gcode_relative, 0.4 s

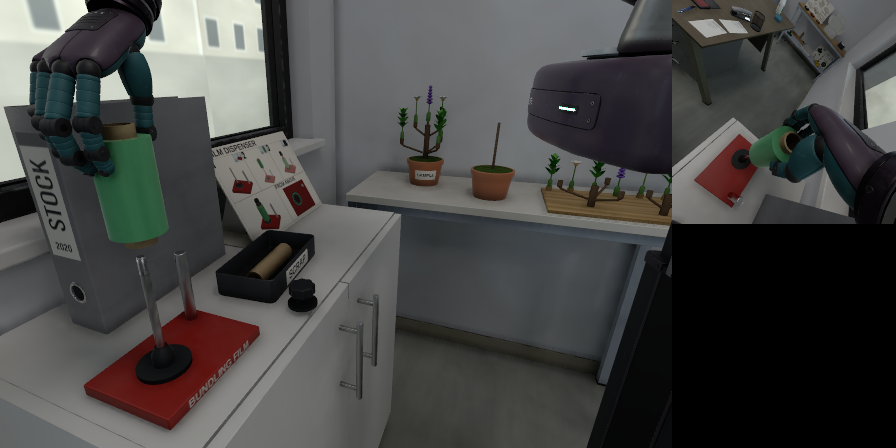R 573 144 277, -1 -1 -100, 0 100 -1, 48, tips 14 15 124, 21 78 125, 3 79 125, -13 71 122, -27 73 109. Base. Camera 293 467 344, 19 -91 -36, -98 -19 -1

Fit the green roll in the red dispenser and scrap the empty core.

G91 G1 X-0.6 Y0.0 Z0.3 A0.0 B0.0 C0.0 S33.8
